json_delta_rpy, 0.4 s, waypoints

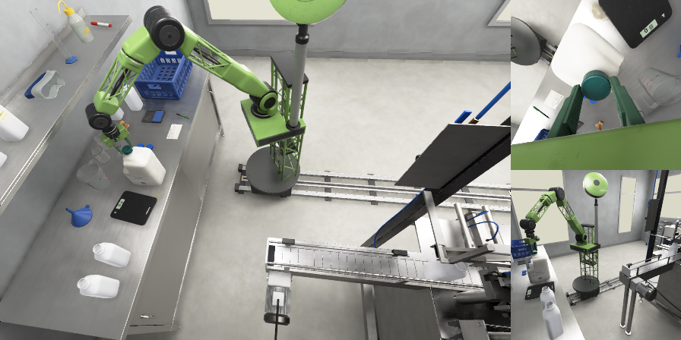R 856 180 1182, 0 0 -100, 89 45 0, 46. Camera 407 1116 2177, -11 -51 -85, -95 31 -6

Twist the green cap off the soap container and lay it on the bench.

{"arm": {"position": {"x": -0.1, "y": -0.4, "z": 2.0}, "rotation": {"roll": 0.0, "pitch": 0.0, "yaw": 38.5}, "grip": 0.35}}
